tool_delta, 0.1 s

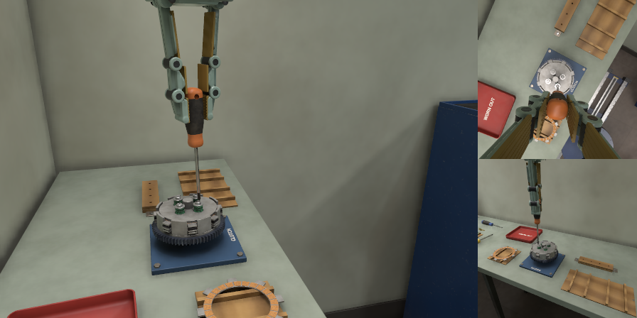R -77 120 634, 0 100 0, 83 0 55, 31. Base. Camera 395, 0 32 95, 100 0 0

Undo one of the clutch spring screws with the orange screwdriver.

R501501500500500541491 B500500500
